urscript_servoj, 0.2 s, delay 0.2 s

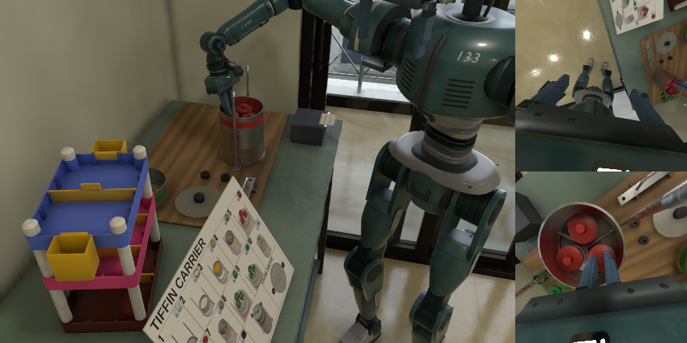R joints 42 101 -63 93 -70 76 62, 289 -550 188, -8 21 -97, 96 29 -1, 14. L joints 153 10 -111 77 -30 100 -120, 352 16 587, 0 0 -100, 0 -100 0, 110. Torso joints 500. Base. Camera 1080 488 916, -53 -61 -60, -75 66 -1
servoj([0.7368, 1.7661, -1.1011, 1.6205, -1.2283, 1.3236, 1.0823]) # right
rq_move(224) # right
servoj([2.6638, 0.1775, -1.9434, 1.3482, -0.5150, 1.7432, -2.0897]) # left
rq_move(0) # left
set_torso([0.500])
set_base([0.000, 0.000, 0.0000])

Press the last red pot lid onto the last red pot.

servoj([0.7353, 1.7121, -1.1024, 1.4976, -1.1389, 1.4066, 0.9896]) # right
rq_move(255) # right
servoj([2.6634, 0.1770, -1.9435, 1.3474, -0.5150, 1.7435, -2.0899]) # left
set_base([0.000, 0.000, -0.0001])
